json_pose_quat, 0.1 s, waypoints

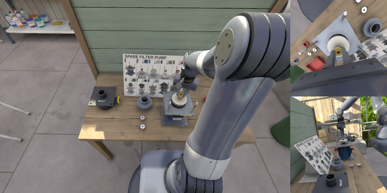R 452 -22 229, -1 1 -100, 33 94 0, 23. Base. Camera 14 156 799, 59 2 -81, 4 -100 0
{"arm": {"position": [0.452, -0.022, 0.229], "rotation": [0.005, -0.167, -0.986, -0.002], "gripper": 0.023}, "base": [0.000, 0.000, 0.000]}

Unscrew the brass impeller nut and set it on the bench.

{"arm": {"position": [0.451, -0.020, 0.258], "rotation": [0.005, -0.177, -0.984, -0.001], "gripper": 0.000}, "base": [0.000, 0.000, 0.001]}
